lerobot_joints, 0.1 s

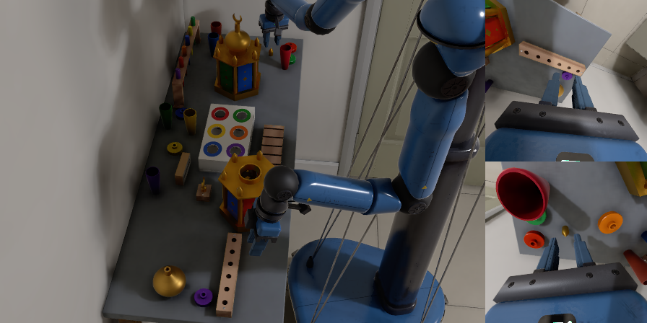R joints 77 28 51 -1 -70 6, 202 -749 62, 2 -16 -99, 99 14 0, 31. L joints -1 -7 120 0 -99 -3, 431 213 187, 24 0 -97, 6 100 2, 27. Torso joints 815. Base. Camera 592 1054 1404, -11 -67 -73, -99 16 0
{"right_j1.pos": 76.7, "right_j2.pos": 28.2, "right_j3.pos": 51.3, "right_j4.pos": -1.0, "right_j5.pos": -69.9, "right_j6.pos": 5.8, "right_grip.pos": 33, "left_j1.pos": -0.5, "left_j2.pos": -7.5, "left_j3.pos": 120.3, "left_j4.pos": -0.3, "left_j5.pos": -98.7, "left_j6.pos": -2.8, "left_grip.pos": 29, "t1.pos": 815.4, "forward.pos": 0.0, "left.pos": 0.0, "turn_left.pos": 0.0}

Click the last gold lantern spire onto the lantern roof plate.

{"right_j1.pos": 76.8, "right_j2.pos": 28.7, "right_j3.pos": 49.2, "right_j4.pos": -1.0, "right_j5.pos": -68.1, "right_j6.pos": 5.9, "right_grip.pos": 33, "left_j1.pos": -0.6, "left_j2.pos": -7.5, "left_j3.pos": 120.3, "left_j4.pos": -0.3, "left_j5.pos": -98.7, "left_j6.pos": -2.8, "left_grip.pos": 29, "t1.pos": 815.4, "forward.pos": 0.1, "left.pos": 0.0, "turn_left.pos": 0.0}
